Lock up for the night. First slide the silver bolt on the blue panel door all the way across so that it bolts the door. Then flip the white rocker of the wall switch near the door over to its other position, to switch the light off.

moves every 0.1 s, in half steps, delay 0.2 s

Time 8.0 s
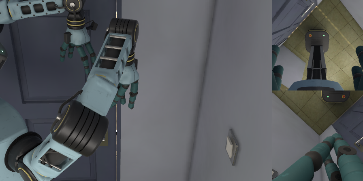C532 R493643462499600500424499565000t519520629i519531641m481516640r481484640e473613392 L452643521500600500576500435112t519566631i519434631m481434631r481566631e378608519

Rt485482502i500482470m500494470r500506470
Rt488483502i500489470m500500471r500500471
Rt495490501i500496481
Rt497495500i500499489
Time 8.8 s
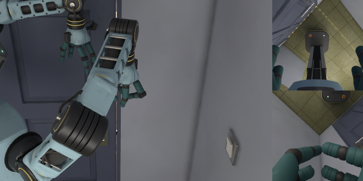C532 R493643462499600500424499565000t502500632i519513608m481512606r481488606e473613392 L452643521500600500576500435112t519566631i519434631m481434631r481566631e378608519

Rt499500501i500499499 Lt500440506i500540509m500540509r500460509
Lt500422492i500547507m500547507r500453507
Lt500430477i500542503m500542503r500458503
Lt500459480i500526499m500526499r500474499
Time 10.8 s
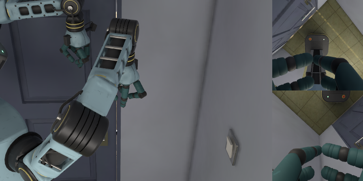C532 R493643461499600501424499565000t501500633i519513606m481512606r481488606e473613392 L453647523506600507578500438000t501500632i519487606m481488606r481512606e373607522

L501554529535486468500e458498523
L503556528535488468500e466500519
L503556528535488468500e472502518
L501556529534488471500e481502513
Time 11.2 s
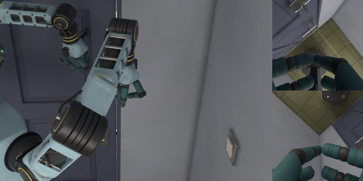C532 R493643462499600500424499565000t501500633i519513606m481512606r481488606e473613392 L454656529520594526583498444000t501500632i519487605m481488606r481512606e366607525

L501556529534486471500e488502511
L501556529534486471500e498502507
L501558529535486468500e507504504
L503558528535488468500e517506504
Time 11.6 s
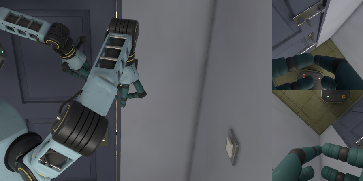C532 R493643462499600500424499565000t501500633i519513606m481512606r481488606e473613392 L455664534532583545586494449000t501500632i519487605m481488606r481512606e364607527

L501560529535488468500e528510503
L503560528534488471500e540514504
L502556524532488471500e548514500
L502548522528490474500
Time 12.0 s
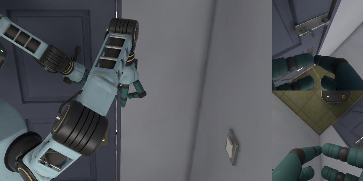C532 R493643462499600500424499565000t501500633i519513606m481512606r481488606e473613392 L456673539541567562588489454000t501500632i519487605m481488606r481512606e367608528

L502534514522492480500
L498520509
hold
hold
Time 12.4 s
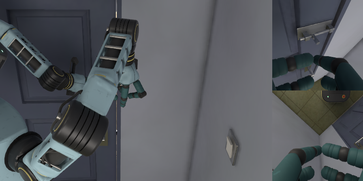C532 R493643462499600500424499565000t501500633i519513606m481512606r481488606e473613392 L457681543545552573589484457000t501500632i519487605m481488606r481512606e374610527

hold
L496498501
R496500501
hold
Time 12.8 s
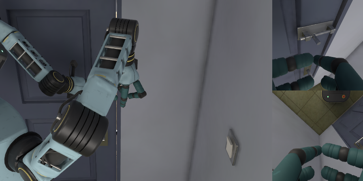C532 R493643462499600500424499565000t501500633i519513606m481512606r481488606e473613392 L457681543545550574589483457000t501500632i519487605m481488606r481512606e374610527

L496498501
L494498501
hold
L494498500
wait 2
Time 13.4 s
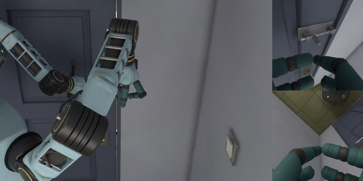C532 R493643462499600500424499565000t501500633i519513606m481512606r481488606e473613392 L457681543545550574589483457000t501500632i519487605m481488606r481512606e374610527

L496500501
L494504510
L493510522
L493516537
L494520547e494520534
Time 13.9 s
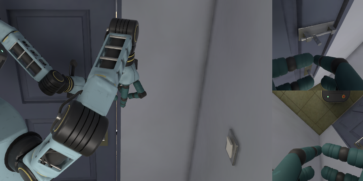C532 R493643462499600501424499565000t501500633i519513606m481512606r481488606e473613392 L457682545545550574589483457000t501500632i519487605m481488606r481512606e374610527

L496522550e494528547
L500520548e497530544
L508514537
L519508526
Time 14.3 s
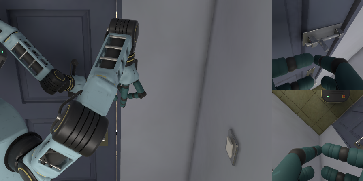C532 R493643462499600501424499565000t501500633i519513606m481512606r481488606e473613392 L457685552545550574589483457000t501500632i519487605m481488606r481512606e373614533

L530504513
L539500507
L542500504
L547498505t500499500
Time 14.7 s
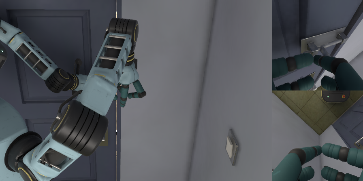C532 R493643462499600500424499565000t501500633i519513606m481512606r481488606e473613392 L461686555545550574589484457000t501500632i519487605m481488606r481512606e376616535

L547500505
L547500505
L542500504t500504502
L533500502t499506502
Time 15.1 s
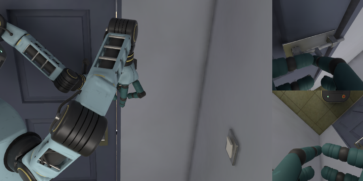C532 R493643462500600500424499565000t501500633i519513606m481512606r481488606e473613392 L468686556545550574589484458000t502495630i519487605m481488606r481512606e381619534

L521500501t499507503
hold
Lt499509504
Lt500510504
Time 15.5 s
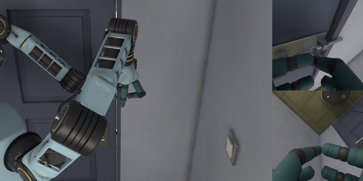C532 R492643462500600500424499565000t501500633i519513606m481512606r481488606e473613392 L472686556545550574589484458000t501492629i519487605m481488606r481512606e384620534

Lt500511504
Lt500513505
R513504501501500496500 L500498492t499514505
R528514503501500487500 L488494476t499515506
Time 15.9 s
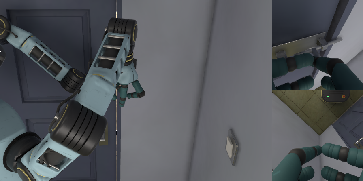C532 R493643462500600500424499565000t501500633i519513606m481512606r481488606e473613392 L472686556545550574589483457000t501491629i519487605m481488606r481512606e384620534

R552526503502500475500 L478484446t499516506
R573538504503500464500e518516491 L469472413t499517506e487466466
R587544502503500456500e528524487 L467462387t500515504
R594548503504500451500e529526486 L466454375t500503501
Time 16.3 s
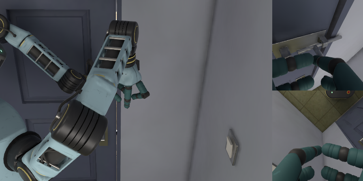C532 R499647463510600501424507565000t501500633i519513606m481512606r481488606e474614392 L470684551545550574589483457001t501504634i519487605m481488606r481512606e383618532

R595548507505500449500 L468456384t500493498
R594548511505498449500 L472464408t500490497
R592548513505498447500 L478476440
R595550515505498447500 L486486469t500496498
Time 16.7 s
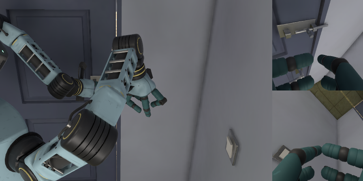C532 R516654463534594503428524566000t501500633i519513606m481512606r481488606e478617390 L466678532545550574589483457000t501504634i519487605m481488606r481512606e382612524

R596552512505500447500 L492494486t500498499
R598552510505500449500
R597552508505500449500
R597552508505500449500 L496498499
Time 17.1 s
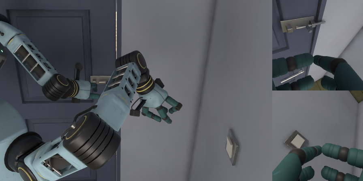C532 R532662466558581504437541566000t501500633i519513606m481512606r481488606e480619389 L464676528545550574589483457000t501500632i519487605m481488606r481512606e382611522

R596552510503498448500
R594552511503498448500e541526524
R586546513505498453500e549536521
R571540511505498462500e546538517
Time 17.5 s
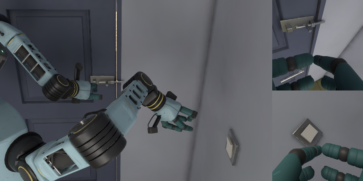C532 R548670467578563505451555567000t501500633i519513606m481512606r481488606e483620393 L464676528545550574589483457000t501499632i519487605m481488606r481512606e382611522

R549528506503498472500
R525516502
R508506500501498489500
R498500500
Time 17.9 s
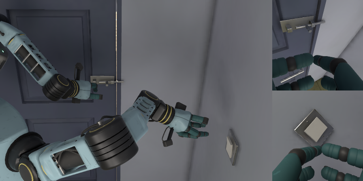C532 R559676468587549507460562568000t501500633i519513606m481512606r481488606e489625395 L464676528545550574589483457000t501499632i519487605m481488606r481512606e382612522

hold
hold
R512508497
R528518495
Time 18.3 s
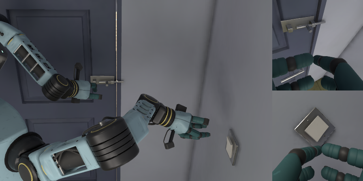C532 R559676468588547507461562568000t501500633i519513606m481512606r481488606e490625395 L464676528545550574589483457000t501499632i519487605m481488606r481512606e381612522

R544528493
R554532492
R554530494
R548524496
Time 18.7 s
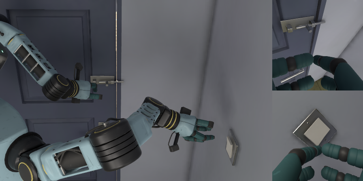C532 R565679468588547507461562568000t501500633i519513606m481512606r481488606e492627396 L464676528545550574589483457000t501499632i519487605m481488606r481512606e382612522

R539514498
R529506499
R523500500
R521498501
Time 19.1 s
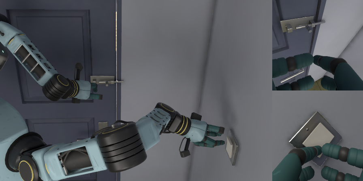C532 R573683467588547507461562568000t501500633i519513606m481512606r481488606e494630398 L464676528545550574589483457000t501499632i519487605m481488606r481512606e381612522

R519498501
R517498502
hold
R504498501
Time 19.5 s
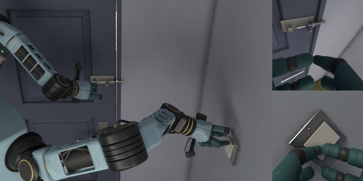C532 R576683467588547507461562568000t501501632i519513606m481512606r481488606e495630399 L464676528545550574589483457000t501499632i519487605m481488606r481512606e381612522

R490500501e496494501
R471498499e492490492
R443488496e482484480
R414472493
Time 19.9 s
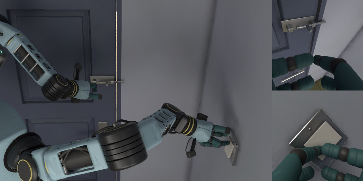C532 R575683467588547507461562568000t501501632i519513606m481512606r481488606e495630399 L464676528545550574589483457000t501499632i519487605m481488606r481512606e382612522

R394458490
R388452492
R401454492
R418464494
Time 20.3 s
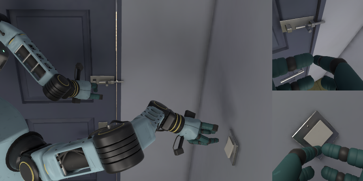C532 R562678467588546508461562568000t501500633i519513606m481512606r481488606e491627394 L464676528545550574589483457000t501499632i519487605m481488606r481512606e381611522

R448476497
R470488497
hold
hold
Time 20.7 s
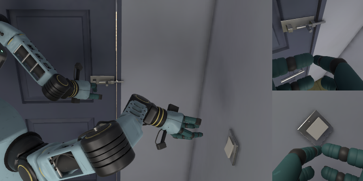C532 R552674466588547508461562568000t501500633i519513606m481512606r481488606e487625391 L464676528545550574589483457000t501499632i519487605m481488606r481512606e382611522

hold
hold
hold
hold
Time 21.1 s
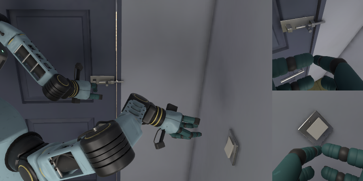C532 R551674466588547507461562568000t501500633i519513606m481512606r481488606e487625391 L464676528545550574589483457000t501499632i519487605m481488606r481512606e382611522

R494496501
R492496500
Re495492505
hold
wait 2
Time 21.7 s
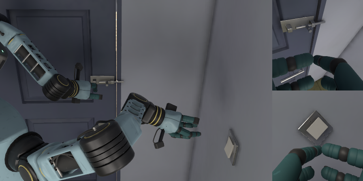C532 R551673466588547507461562568000t501500633i519513606m481512606r481488606e486624391 L464676528545550574589483457000t501499632i519487605m481488606r481512606e382611522

hold
Rt501498500i500501501m500501501r500499501
Rt504485504i500509512m500509512r500491512
Rt508465506i500527524m500528524r500472524
Rt512448501i500544523m500545523r500455523
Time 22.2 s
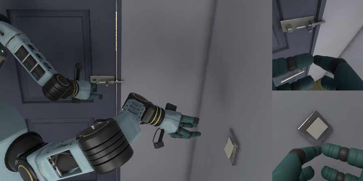C532 R551673466588547507461562568000t502499633i519513607m481513606r481487606e486624391 L464676528545550574589483457000t501499632i519487605m481488606r481512606e382611522

Rt513451495i500540514m500540514r500460514
hold
Rt505485495
Ri500507499m500508499r500492499
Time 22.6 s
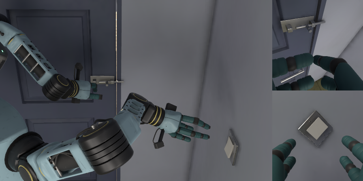C532 R551673466588547507461562568097t515443635i519556632m481556632r481444632e486624391 L464676528545550574589483457000t501499632i519487605m481488606r481512606e382611522

Ri500505499m500505499
Lt501502501i500499502m500499502r500501502
Lt504515505i500491513m500491513r500509513
Lt509536506i500473524m500472524r500528524
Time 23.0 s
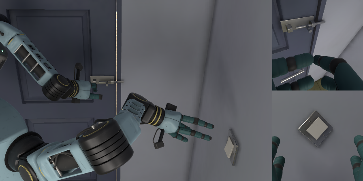C532 R551673466588547507461562568112t518434631i519565632m481565631r481434631e486624391 L464676528545550574589483457000t501500632i519487605m481488606r481512606e382611522

Lt512553501i500456523m500456523r500544523
Lt512548494i500460513m500460513r500540513
hold
Lt505515495i500489500r500511500
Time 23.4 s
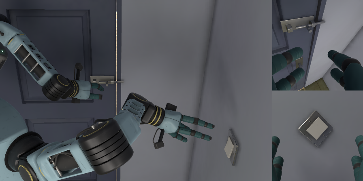C532 R551673466588547507461562568112t518434631i519566631m481565631r481433631e486624391 L464676528545550574589483457072t512544638i519455631m481455631r481545631e382611522

Li500492499m500492499r500508499
hold
hold
Li500499500
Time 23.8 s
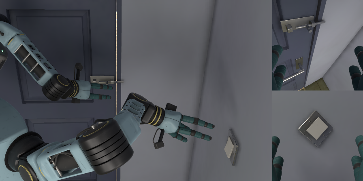C532 R551673466588547507461562568112t518434631i519566631m481565631r481433631e486624391 L464676528545550574589483457112t518566631i519436631m481436631r481564631e382611522

hold
hold
hold
hold
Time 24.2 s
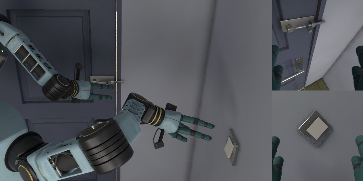C532 R551673466588547507461562568112t518434631i519566631m481565631r481433631e486624391 L464676528545550574589483457112t518566631i519434631m481434631r481566631e382611522

hold
hold
hold
hold
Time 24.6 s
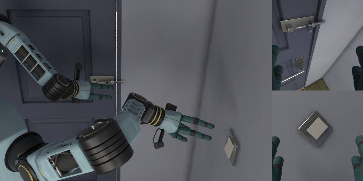C532 R551673466588547507461562568112t518434631i519566631m481565631r481433631e486624391 L464676528545550574589483457112t518566631i519434631m481434631r481566631e382611522

done
